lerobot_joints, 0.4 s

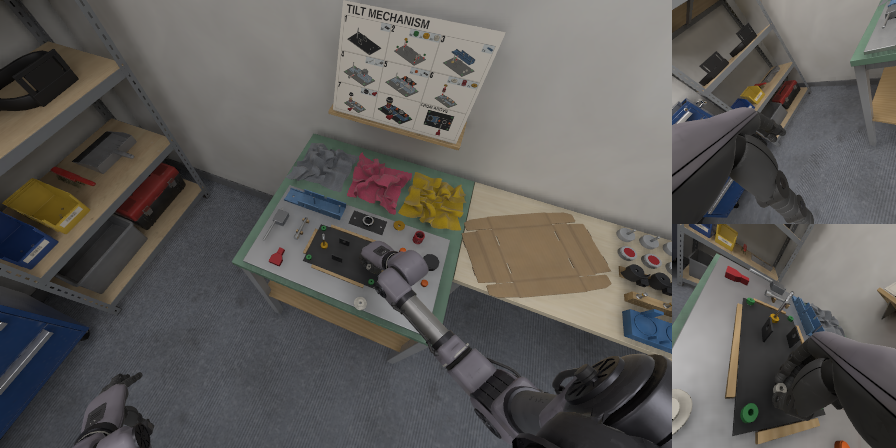R joints -9 9 93 8 -46 1, 432 -324 799, 2 0 -100, 100 0 2, 10, tips 14 34 124, 21 59 125, 5 60 125, -12 43 56, -28 40 51. L joints -5 14 106 11 -63 4, 456 339 889, 0 0 -100, -100 0 0, 96, tips 15 12 123, 26 -105 124, 5 -106 125, -16 -106 122, -40 -102 103. Torso joints 571. Base. Head -36 60. Camera 214 -39 1668, 41 -29 -87, -58 -81 0
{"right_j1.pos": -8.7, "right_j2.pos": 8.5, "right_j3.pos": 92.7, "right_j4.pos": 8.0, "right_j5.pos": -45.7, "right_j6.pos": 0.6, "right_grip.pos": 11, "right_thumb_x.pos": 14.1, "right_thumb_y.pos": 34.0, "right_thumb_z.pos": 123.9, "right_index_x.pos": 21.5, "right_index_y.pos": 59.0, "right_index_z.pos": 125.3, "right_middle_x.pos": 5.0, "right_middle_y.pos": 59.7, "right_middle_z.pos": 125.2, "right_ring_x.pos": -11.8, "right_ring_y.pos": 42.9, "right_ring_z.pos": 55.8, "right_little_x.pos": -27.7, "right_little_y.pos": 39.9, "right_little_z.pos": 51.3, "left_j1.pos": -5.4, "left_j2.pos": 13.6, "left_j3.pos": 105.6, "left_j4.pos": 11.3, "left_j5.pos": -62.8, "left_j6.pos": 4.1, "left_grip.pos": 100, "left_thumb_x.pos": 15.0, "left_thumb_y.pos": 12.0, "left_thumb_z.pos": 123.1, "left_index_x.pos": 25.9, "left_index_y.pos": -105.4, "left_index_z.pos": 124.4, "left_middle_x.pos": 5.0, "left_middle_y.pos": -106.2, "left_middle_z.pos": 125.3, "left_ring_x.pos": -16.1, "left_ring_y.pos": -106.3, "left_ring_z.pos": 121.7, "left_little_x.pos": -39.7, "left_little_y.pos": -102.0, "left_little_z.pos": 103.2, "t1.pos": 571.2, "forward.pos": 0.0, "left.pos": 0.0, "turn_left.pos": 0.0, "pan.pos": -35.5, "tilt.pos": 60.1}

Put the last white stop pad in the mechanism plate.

{"right_j1.pos": -8.5, "right_j2.pos": 8.4, "right_j3.pos": 92.0, "right_j4.pos": 8.0, "right_j5.pos": -45.2, "right_j6.pos": 0.5, "right_grip.pos": 0, "right_thumb_x.pos": 14.9, "right_thumb_y.pos": 43.1, "right_thumb_z.pos": 121.1, "right_index_x.pos": 21.6, "right_index_y.pos": 54.7, "right_index_z.pos": 124.1, "right_middle_x.pos": 5.0, "right_middle_y.pos": 54.7, "right_middle_z.pos": 123.1, "right_ring_x.pos": -11.7, "right_ring_y.pos": 42.9, "right_ring_z.pos": 55.7, "right_little_x.pos": -27.5, "right_little_y.pos": 39.9, "right_little_z.pos": 51.2, "left_j1.pos": -5.4, "left_j2.pos": 13.6, "left_j3.pos": 105.6, "left_j4.pos": 11.3, "left_j5.pos": -62.8, "left_j6.pos": 4.1, "left_grip.pos": 100, "left_thumb_x.pos": 15.0, "left_thumb_y.pos": 12.0, "left_thumb_z.pos": 123.1, "left_index_x.pos": 25.9, "left_index_y.pos": -105.4, "left_index_z.pos": 124.4, "left_middle_x.pos": 5.0, "left_middle_y.pos": -106.2, "left_middle_z.pos": 125.3, "left_ring_x.pos": -16.1, "left_ring_y.pos": -106.3, "left_ring_z.pos": 121.7, "left_little_x.pos": -39.7, "left_little_y.pos": -102.0, "left_little_z.pos": 103.2, "t1.pos": 571.2, "forward.pos": -0.1, "left.pos": -0.1, "turn_left.pos": 0.0, "pan.pos": -35.4, "tilt.pos": 60.1}
